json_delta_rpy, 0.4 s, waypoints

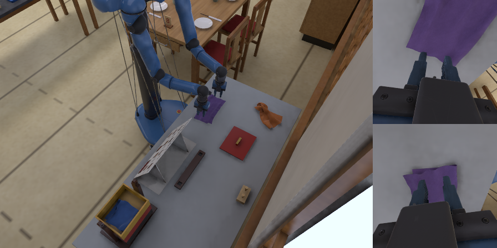R 498 -170 80, 0 0 -100, -99 -16 0, 30. L 505 52 70, -1 0 -100, -95 -32 1, 30. Base. Camera 1024 -1156 1531, -32 48 -82, 84 55 0

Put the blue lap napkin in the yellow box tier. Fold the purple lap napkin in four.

{"right": {"position": {"x": 23.9, "y": 18.6, "z": -13.7}, "rotation": {"roll": -0.1, "pitch": 0.9, "yaw": -2.3}, "grip": 0.38}, "left": {"position": {"x": 20.8, "y": -3.0, "z": -12.0}, "rotation": {"roll": 0.0, "pitch": 0.4, "yaw": -8.4}, "grip": 0.38}}
